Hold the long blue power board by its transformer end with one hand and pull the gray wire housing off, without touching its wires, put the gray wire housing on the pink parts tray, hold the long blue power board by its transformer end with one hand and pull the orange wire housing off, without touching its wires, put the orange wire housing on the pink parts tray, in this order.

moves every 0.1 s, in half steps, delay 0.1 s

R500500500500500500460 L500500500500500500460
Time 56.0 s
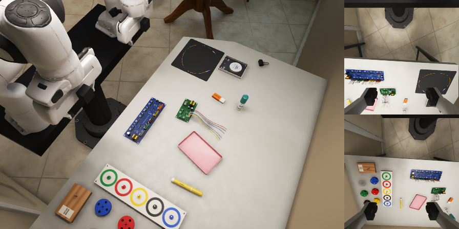C560 R443639334500600500544500590080e333583383 L473662428500600500544500590080e429581536

R513510499501502502460 L500500500500500500460
R532526499503504503460 L500500500500500500460
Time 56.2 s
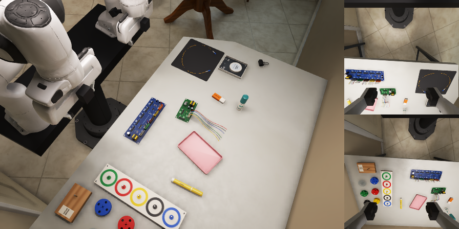C560 R443639334500600500544500590080e333583383 L473662428500600500544500590080e429581536

R552546497504506505500
R566558494505508507460
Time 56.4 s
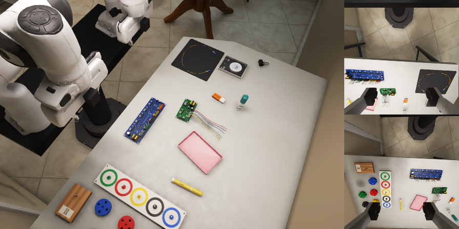C560 R448643334498600502546499589059e337582381 L473662428500600500544500590070e429581536

R575564495505510509476 L500500500500500500471
R580568495505510509500
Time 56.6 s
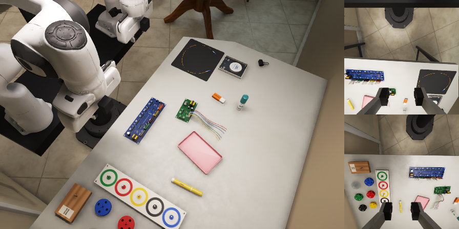C560 R456650333495600504549499587024e346581378 L473662428500600500544500590040e429581536

R580568497507510506500
R582570496507510506500
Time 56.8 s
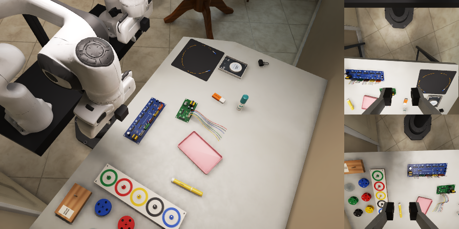C560 R464657333492599506553499585024e357581374 L473662428500600500544500590030e429581536

R581570495505510507500
R581570495505510507500
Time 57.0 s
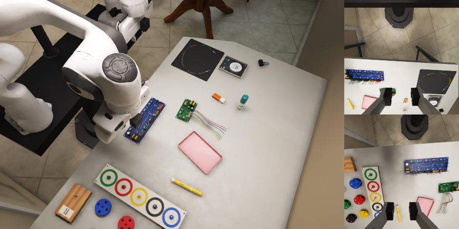C560 R474665332489599509556499583024e368583370 L473662428500600500544500590030e429581536

R581568495507510506500
R581568495507510508500
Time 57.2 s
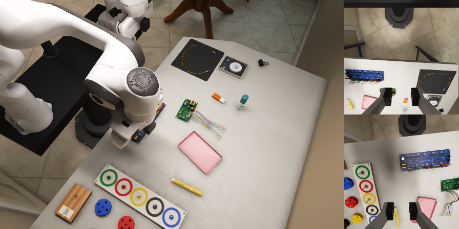C560 R483673332486598512560499580024e379586366 L473662428500600500544500590030e429581536

R581568495505510509500
R582570496505510507500
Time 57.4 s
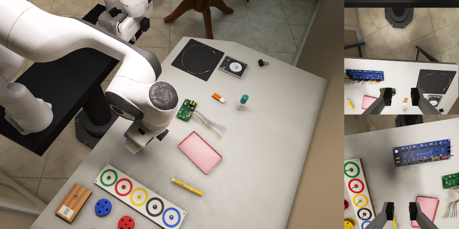C560 R492680331483597515563499578024e390592363 L473662428500600500544500590030e429581536

R580570497507510506500
R580570495507510506500
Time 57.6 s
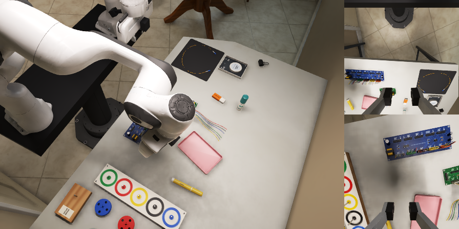C560 R499686330481597517565499576024e400599359 L473662428500600500544500590030e429581536

R573570496507510506500
R563566497505508507500
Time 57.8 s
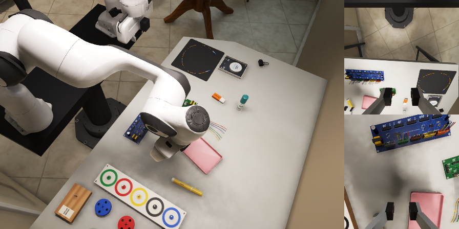C560 R509696330479595521569500573024e409609356 L473662428500600500544500590030e429581536

R546558497504508505500
R530546499503506503500
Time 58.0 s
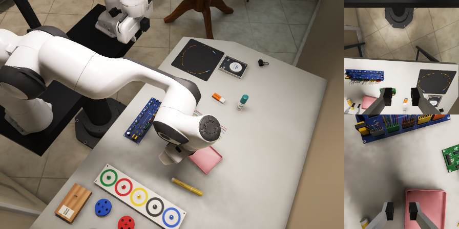C560 R516703330477594523571500570024e417620354 L473662428500600500544500590030e429581536

R514528497
hold
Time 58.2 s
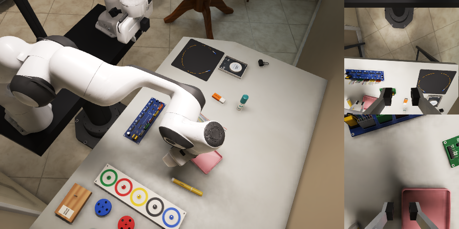C560 R518707329476594525572501569024e420627353 L473662428500600500544500590030e429581536

R500500500
hold
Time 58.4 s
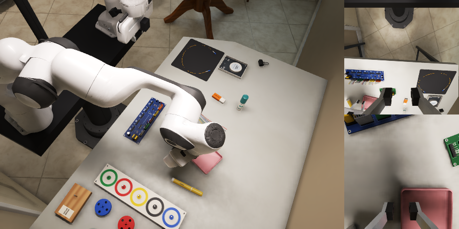C560 R519708329476594525572500569024e421628353 L473662428500600500544500590030e429581536

hold
R500506500
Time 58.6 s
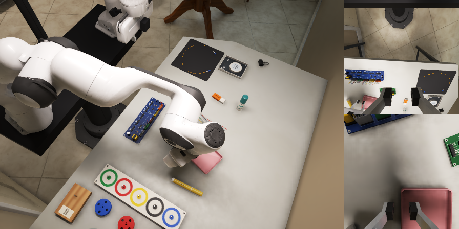C560 R519708329476594525572500569024e421628353 L473662428500600500544500590030e429581536

R502516499
R502526499
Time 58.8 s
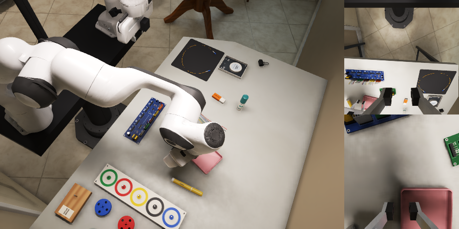C560 R519709329476594525572500569024e421628353 L473662428500600500544500590030e429581536

R499526498
R499518498
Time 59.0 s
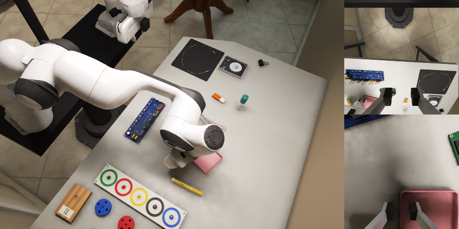C560 R519712329476594525572500569024e422629353 L473662428500600500544500590030e429581536

hold
hold
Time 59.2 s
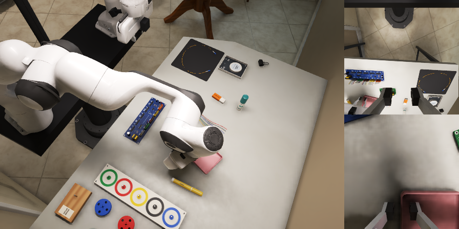C560 R519714329476594525572500569024e422630352 L473662428500600500544500590030e429581536

hold
R501500502500500500476
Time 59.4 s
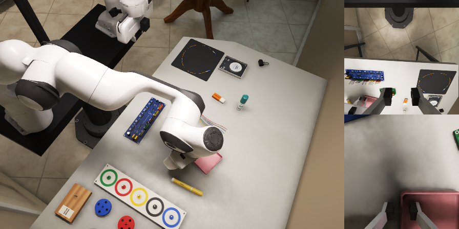C560 R519714329476594525572500569024e422630352 L473662428500600500544500590030e429581536

hold
hold
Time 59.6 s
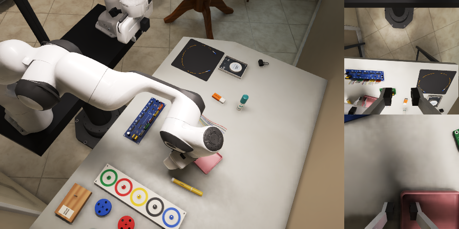C560 R519714329476594525572500569024e422630352 L473662428500600500544500590030e429581536

hold
hold
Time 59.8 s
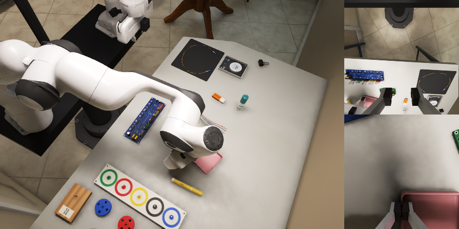C560 R519714329476594525572500569002e422630352 L473662428500600500544500590030e429581536

R494500507500506500500
R487500518500516500500
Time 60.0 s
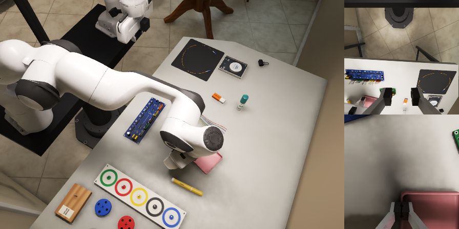C560 R519714329477594525573500568002e422630352 L473662428500600500544500590030e429581536

R481500533500520500500
R474500544500520500500
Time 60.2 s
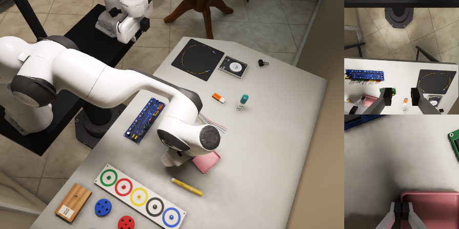C560 R518714331478594526576500564002e421627353 L473662428500600500544500590030e429581536

R473500542500520500500
R479500534500520500500
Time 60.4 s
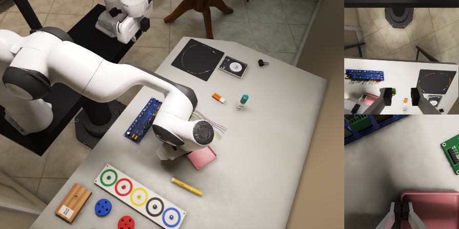C560 R514714337481594528583500556002e418621355 L473662428500600500544500590030e429581536

R486500520502514499500
R495500508500506500500
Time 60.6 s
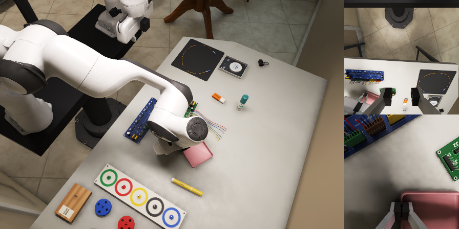C560 R512714340483594529587500550002e416617357 L473662428500600500544500590030e429581536

hold
hold
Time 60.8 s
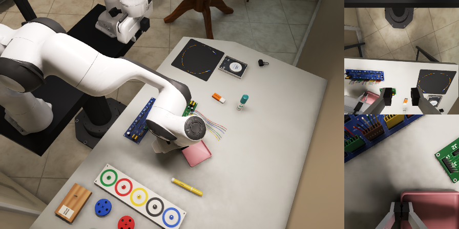C560 R512714341483594530587500549002e415616357 L473662428500600500544500590030e429581536

R499500498500500500514
hold
hold
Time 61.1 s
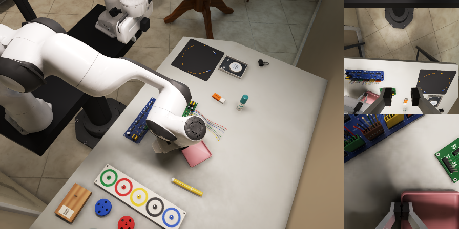C560 R512714341483594530587500549002e415616357 L473662428500600500544500590030e429581536

R500500500
hold
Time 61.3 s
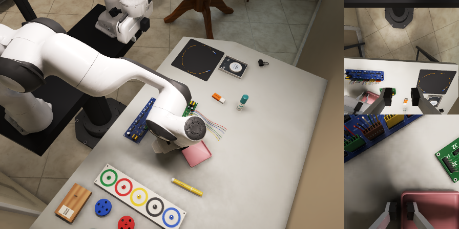C560 R512714341483594530587500549016e415616357 L473662428500600500544500590030e429581536

R500488500 L502502484500508500500
R501468502502500499500 L506508459497522499500
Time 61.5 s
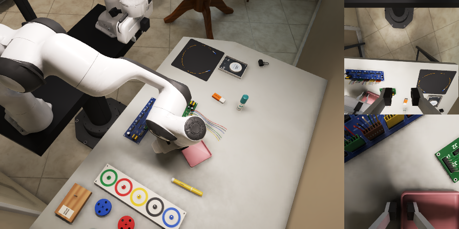C560 R511713341483594530587500549016e415616357 L473662427500600500545500589030e429581536

R502454499506508500500 L508514441497530499500
R501452502515516501500 L507516435496534500500
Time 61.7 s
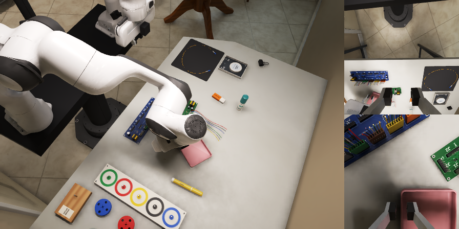C560 R512709341484594531588499548016e414615357 L474663422500600499554501584030e431581532

R498454501520522501500 L508518433496536500500
R494454500520524501500 L509520434495536498500
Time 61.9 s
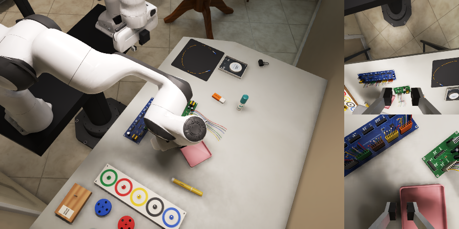C560 R512704341486591538591497541016e413613356 L475665414500600498565502576030e434582526

R487454501521522498500 L509522434495536498500
R479460502522522500500 L507526435496536500500
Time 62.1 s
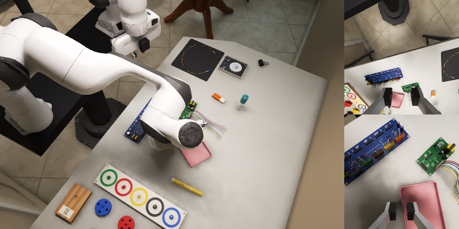C560 R511698341490588546594494532016e410611355 L476667407500600496575502566030e437583520

R470470499522524500500 L507528435496536500500
R463478499520524501500 L508530437495536498500
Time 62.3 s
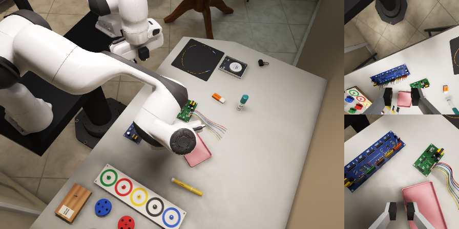C560 R508694341495584553597492523016e407608354 L477670400500600495584503555030e440585513

R459486499520522501500 L506530438495536498500
R456494498522522500500 L506532438496536500500
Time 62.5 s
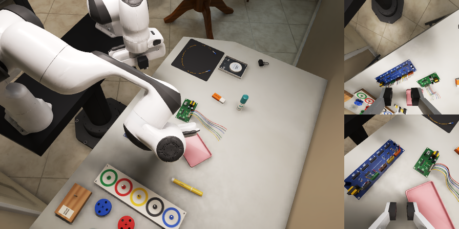C560 R504692341500580560599490513016e403604353 L478673393500600494591503542030e443588507

R454500496522522500500 L509534439494536500500
R456504498519522499500 L508536441493534498500
